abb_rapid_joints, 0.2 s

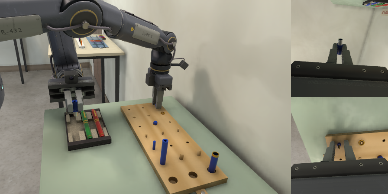R joints -13 88 7 27 -28 72 24, 663 -13 13, 0 0 -100, 0 -100 0, 22. L joints -34 75 -16 106 118 84 -173, 370 -197 136, -1 -100 0, 100 -1 0, 10. Torso joints 542. Base. Camera 347 -657 374, 35 83 -43, 93 -36 6
T_ROB_R: MoveAbsJ [-13.0,88.3,7.4,26.7,-28.4,72.3,24.3], vmax, fine, tool0;
T_ROB_R: g_MoveTo 21.9;
T_ROB_L: MoveAbsJ [-34.0,74.6,-16.0,106.4,117.6,83.8,-172.9], vmax, fine, tool0;
T_ROB_L: g_MoveTo 10.1;
Set_torso [542.2];
Set_base [0.0,0.0,0.0];

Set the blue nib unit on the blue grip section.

T_ROB_R: g_MoveTo 0.0;
T_ROB_L: g_MoveTo 0.1;
Set_base [-0.2,-0.2,0.0];
